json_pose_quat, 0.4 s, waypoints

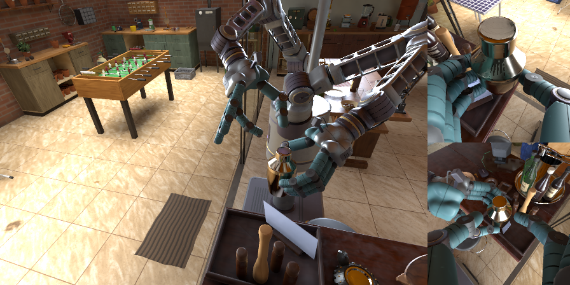R 132 732 415, -55 59 -58, 73 68 0, 67, tips 0 -49 232, 37 164 207, 0 46 234, -37 164 207. L 68 784 257, 70 45 -56, 54 -84 1, 76, tips 0 52 231, 37 -49 235, 0 -52 235, -37 -41 233. Camera 97 1381 805, 26 -77 -58, -96 -29 -6
{"right": {"position": [0.132, 0.732, 0.415], "rotation": [0.419, -0.355, -0.816, -0.182], "gripper": 0.067, "thumb": [0.000, -0.049, 0.232], "index": [0.037, 0.164, 0.207], "middle": [0.000, 0.046, 0.234], "ring": [-0.037, 0.164, 0.207]}, "left": {"position": [0.068, 0.784, 0.257], "rotation": [0.130, -0.846, -0.250, -0.452], "gripper": 0.076, "thumb": [0.000, 0.052, 0.231], "index": [0.037, -0.049, 0.235], "middle": [0.000, -0.052, 0.235], "ring": [-0.037, -0.041, 0.233]}}

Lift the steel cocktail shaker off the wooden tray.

{"right": {"position": [0.129, 0.733, 0.416], "rotation": [0.422, -0.353, -0.814, -0.185], "middle": [0.000, 0.047, 0.234]}, "left": {"position": [0.070, 0.784, 0.260], "rotation": [0.132, -0.846, -0.252, -0.451], "gripper": 0.062, "thumb": [0.000, 0.022, 0.223], "index": [0.037, -0.030, 0.231], "middle": [0.000, -0.030, 0.230], "ring": [-0.037, -0.032, 0.231]}}
